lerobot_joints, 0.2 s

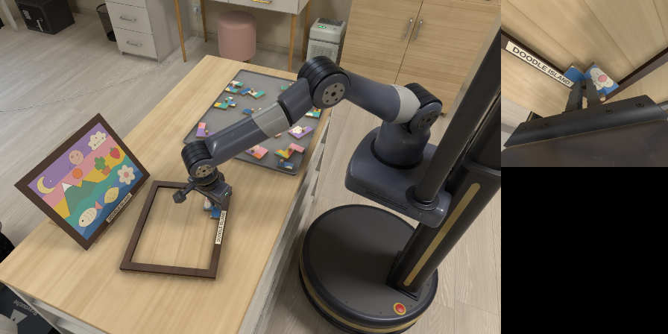R joints -55 68 40 -7 81 149, 428 478 841, 1 -20 -98, 100 -4 2, 11. Torso joints 476. Base. Camera 3 943 1645, 38 -58 -72, -84 -55 0
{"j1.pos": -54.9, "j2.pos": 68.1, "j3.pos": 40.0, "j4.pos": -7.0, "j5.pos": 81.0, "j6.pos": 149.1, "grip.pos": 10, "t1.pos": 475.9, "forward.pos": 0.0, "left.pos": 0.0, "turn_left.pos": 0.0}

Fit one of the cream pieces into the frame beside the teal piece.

{"j1.pos": -54.9, "j2.pos": 67.4, "j3.pos": 40.0, "j4.pos": -7.1, "j5.pos": 82.0, "j6.pos": 149.0, "grip.pos": 0, "t1.pos": 475.7, "forward.pos": 0.2, "left.pos": 0.0, "turn_left.pos": 0.0}
